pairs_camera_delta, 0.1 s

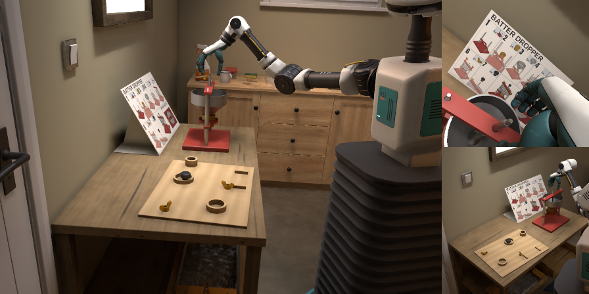R -44 -321 1609, -6 94 34, -100 -6 0, 51, tips 15 14 124, 21 80 125, 5 80 125, -13 81 122, -27 83 109. Base. Camera 595, 5 -93 -36

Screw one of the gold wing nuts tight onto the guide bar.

position x=+1 y=-10 z=-3 rotation rx=+0.1 ry=+0.0 rz=-0.1 thumb thumb_x=+0 thumb_y=+0 thumb_z=+0 index index_x=+0 index_y=+1 index_z=+0 middle middle_x=+0 middle_y=+0 middle_z=+0 ring ring_x=+0 ring_y=+0 ring_z=+0 little little_x=+0 little_y=+0 little_z=+0 | base forward=+0 left=+0 turn_left=+0.0
